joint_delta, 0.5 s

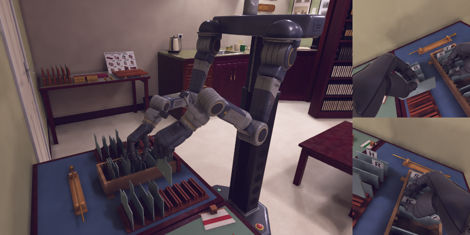R joints -18 28 -11 72 -3 -55 40, 587 41 102, 8 33 -94, 100 -6 6, 12, tips 16 33 124, 24 60 126, 7 60 125, -10 41 58, -22 41 53. L joints 12 25 -4 96 22 -82 3, 558 185 198, 5 -33 -94, -100 0 -5, 0, tips 14 -40 124, 24 -53 125, 6 -53 125, -10 -43 56, -22 -41 51. Torso joints 632. Base. Camera 844 758 600, -47 -79 -39, -86 50 1

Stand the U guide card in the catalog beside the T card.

R550500517588558418415502t499499500i499502499m500501500r500498506l501499506 L422478455594416456624500t501485494i498508497m500508496r500500500l500500500 B500500500
